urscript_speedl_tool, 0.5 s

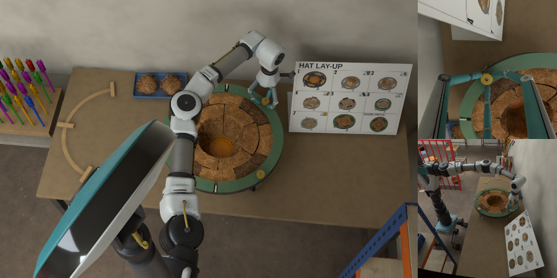R 176 1608 1025, 0 100 -1, -52 0 -86, 30, tips 0 -22 198, 19 10 199, -18 10 199. Base. Camera 1748, -2 88 47, 100 2 0

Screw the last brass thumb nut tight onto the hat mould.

speedl(in_tool([0.001, 0.000, 0.003, 0.00, 0.00, 0.00]), a=5)
rq_move(203)
set_thumb([0.000, -0.004, 0.002])
set_index([0.005, 0.004, 0.000])
set_middle([-0.004, 0.004, 0.002])
set_base([0.000, 0.000, 0.000])
